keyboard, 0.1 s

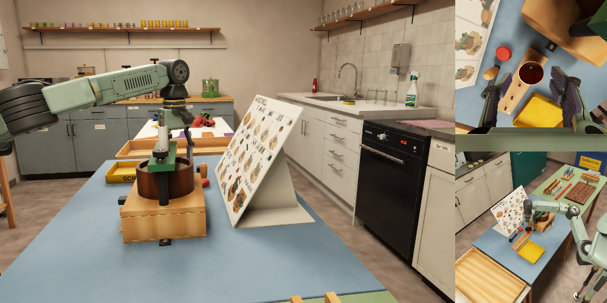R -152 242 880, 0 100 0, -79 0 -61, 72. Base. Camera 337, 0 25 97, 100 1 0

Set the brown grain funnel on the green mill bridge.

> f9
